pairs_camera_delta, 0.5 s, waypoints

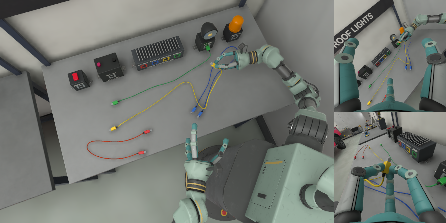R 241 -230 1080, -97 15 20, 10 -50 86, 6, tips 0 -22 146, 6 2 146, -5 2 147. L 123 90 772, 19 -88 44, 98 20 -3, 142, tips 0 82 147, 71 -41 147, -71 -41 147. Base. Camera 1129, 2 -25 -97

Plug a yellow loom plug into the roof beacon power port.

R: position x=+90 y=-52 z=+39 rotation rx=-18.4 ry=+1.4 rz=+15.5 grip=+8 thumb thumb_x=+0 thumb_y=+17 thumb_z=-8 index index_x=-22 index_y=-12 index_z=-16 middle middle_x=+23 middle_y=-13 middle_z=-18 | L: position x=+0 y=+0 z=+0 rotation rx=+0.1 ry=+0.0 rz=+0.0 | base forward=+0 left=+0 turn_left=+0.0
